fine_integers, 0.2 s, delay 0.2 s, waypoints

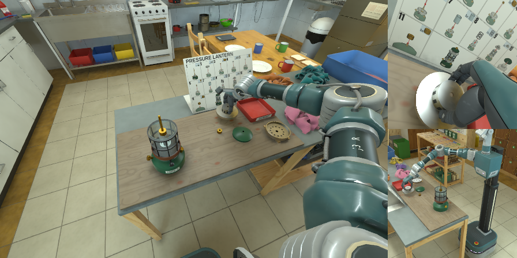R 662 -417 87, 0 0 -100, 97 -25 0, 51, tips 15 12 124, 24 79 125, 6 77 125, -10 42 56, -22 42 51. Base. Head -20 48. Camera 129 -33 622, 63 -23 -74, -34 -94 0
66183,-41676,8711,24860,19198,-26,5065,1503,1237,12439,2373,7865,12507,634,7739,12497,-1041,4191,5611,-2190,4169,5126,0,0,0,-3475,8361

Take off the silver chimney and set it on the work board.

66656,-42360,4635,24867,19118,115,3643,1503,1686,12389,2373,7615,12507,634,7488,12447,-1062,4216,5577,-2136,4123,5163,-36,-17,-5,-3472,8356
